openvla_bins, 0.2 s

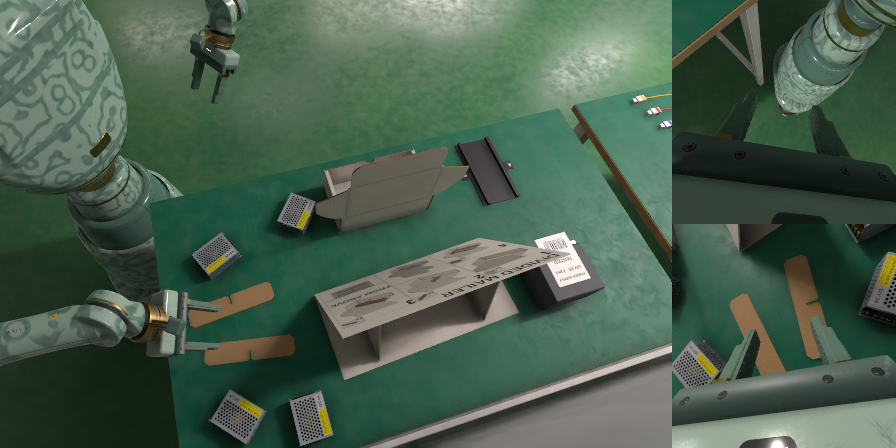R -244 203 834, 61 25 75, 7 93 -37, 62. L -325 -331 1057, -39 75 53, -78 -58 25, 62. Base. Camera 1737, 3 -43 -90

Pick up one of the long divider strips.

128 143 128 119 128 120 143 128 128 128 128 128 128 144 128 128 128
